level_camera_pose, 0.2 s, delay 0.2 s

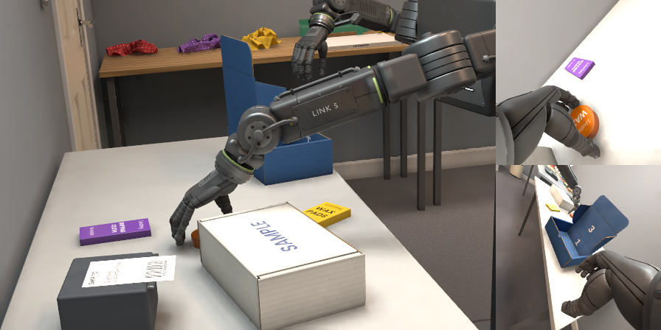R 143 317 1772, -5 100 -7, -59 -9 -80, 53, tips 12 7 104, 18 72 105, 3 73 105, -10 73 102, -23 72 91. L -97 454 1113, 0 100 0, 100 0 -1, 75, tips 13 5 105, 18 -83 105, 3 -83 105, -11 -83 102, -23 -83 88. Base. Camera 1270, -2 29 96, 100 7 0
R536579693495600493441491420053t500500500i500500500m500500500r500500500l500500500 L476614528500600500600500499075t500500500i500500500m500500500r500500500l500500500 B500500500

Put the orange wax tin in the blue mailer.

L476614528500600500600500499049t500487500i500515500m500516500r500516500l500514503
